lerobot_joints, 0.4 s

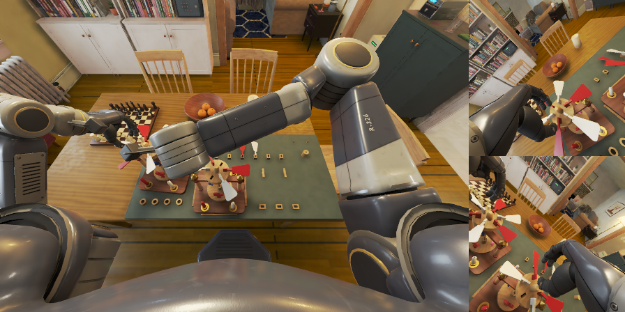R joints -9 102 -90 107 62 -101 107, 358 103 359, 8 -1 -100, 99 10 8, 30, tips 14 25 124, 24 69 125, 6 70 125, -10 40 66, -21 39 60. L joints 82 58 -56 118 66 -94 6, 413 341 348, 1 0 -100, -99 17 -1, 36, tips 15 -21 125, 24 -72 126, 6 -72 125, -10 -40 66, -21 -39 60. Torso joints 650. Base. Head 0 58. Camera 102 2 746, 53 0 -85, 0 -100 0
{"right_j1.pos": -8.8, "right_j2.pos": 101.7, "right_j3.pos": -90.4, "right_j4.pos": 106.8, "right_j5.pos": 62.0, "right_j6.pos": -100.6, "right_j7.pos": 106.8, "right_grip.pos": 31, "right_thumb_x.pos": 14.5, "right_thumb_y.pos": 24.8, "right_thumb_z.pos": 123.9, "right_index_x.pos": 23.7, "right_index_y.pos": 69.4, "right_index_z.pos": 125.5, "right_middle_x.pos": 6.0, "right_middle_y.pos": 69.8, "right_middle_z.pos": 125.4, "right_ring_x.pos": -9.7, "right_ring_y.pos": 40.4, "right_ring_z.pos": 66.0, "right_little_x.pos": -21.4, "right_little_y.pos": 38.8, "right_little_z.pos": 59.6, "left_j1.pos": 82.4, "left_j2.pos": 58.1, "left_j3.pos": -56.2, "left_j4.pos": 117.5, "left_j5.pos": 65.7, "left_j6.pos": -94.4, "left_j7.pos": 5.8, "left_grip.pos": 38, "left_thumb_x.pos": 15.0, "left_thumb_y.pos": -21.1, "left_thumb_z.pos": 124.6, "left_index_x.pos": 24.3, "left_index_y.pos": -72.2, "left_index_z.pos": 125.5, "left_middle_x.pos": 5.9, "left_middle_y.pos": -72.0, "left_middle_z.pos": 125.4, "left_ring_x.pos": -9.6, "left_ring_y.pos": -40.1, "left_ring_z.pos": 65.7, "left_little_x.pos": -21.0, "left_little_y.pos": -39.5, "left_little_z.pos": 59.5, "t1.pos": 649.6, "forward.pos": 0.0, "left.pos": 0.0, "turn_left.pos": 0.0, "pan.pos": 0.0, "tilt.pos": 58.0}

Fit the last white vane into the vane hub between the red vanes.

{"right_j1.pos": -8.7, "right_j2.pos": 102.3, "right_j3.pos": -89.5, "right_j4.pos": 106.8, "right_j5.pos": 62.7, "right_j6.pos": -101.2, "right_j7.pos": 106.3, "right_grip.pos": 31, "right_thumb_x.pos": 14.6, "right_thumb_y.pos": 24.6, "right_thumb_z.pos": 124.0, "right_index_x.pos": 23.6, "right_index_y.pos": 68.8, "right_index_z.pos": 125.4, "right_middle_x.pos": 6.0, "right_middle_y.pos": 69.8, "right_middle_z.pos": 125.4, "right_ring_x.pos": -9.8, "right_ring_y.pos": 40.4, "right_ring_z.pos": 66.2, "right_little_x.pos": -20.6, "right_little_y.pos": 39.4, "right_little_z.pos": 59.8, "left_j1.pos": 82.2, "left_j2.pos": 59.0, "left_j3.pos": -55.3, "left_j4.pos": 117.5, "left_j5.pos": 66.7, "left_j6.pos": -94.8, "left_j7.pos": 6.3, "left_grip.pos": 38, "left_thumb_x.pos": 15.0, "left_thumb_y.pos": -21.1, "left_thumb_z.pos": 124.6, "left_index_x.pos": 24.2, "left_index_y.pos": -72.2, "left_index_z.pos": 125.5, "left_middle_x.pos": 5.9, "left_middle_y.pos": -72.1, "left_middle_z.pos": 125.4, "left_ring_x.pos": -9.6, "left_ring_y.pos": -40.1, "left_ring_z.pos": 65.7, "left_little_x.pos": -21.7, "left_little_y.pos": -39.5, "left_little_z.pos": 59.1, "t1.pos": 613.8, "forward.pos": 0.0, "left.pos": -0.1, "turn_left.pos": 0.0, "pan.pos": 0.0, "tilt.pos": 58.0}
